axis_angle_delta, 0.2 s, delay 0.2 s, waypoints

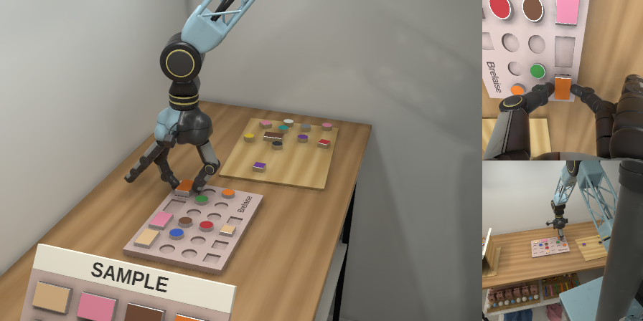R 787 -16 39, 0 0 -100, 98 -21 0, 28, tips 0 -27 176, 30 116 165, 0 24 178, -30 115 166. Camera 583 1146 694, 7 -89 -46, -100 -9 3

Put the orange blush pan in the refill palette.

position: 0.0 0.0 -0.3; rotation: -0.01 -0.20 -0.98 0.6; gripper: 3.1; thumb: 0.0 -0.2 0.0; index: 0.0 0.0 0.0; middle: 0.0 0.1 0.0; ring: 0.0 0.0 0.0
